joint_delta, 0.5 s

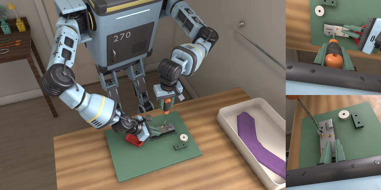R joints 99 33 -130 88 2 15 -111, 490 -89 58, 15 75 -65, 98 -20 0, 10. L joints 90 4 -78 80 -107 98 56, 473 -34 197, -1 1 -100, -28 -96 0, 31. Torso joints 481. Base. Camera 993 -451 942, -61 35 -72, 51 86 -1

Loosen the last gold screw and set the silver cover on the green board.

R499501501500500500499490 L500493499495499500502469 B500500500
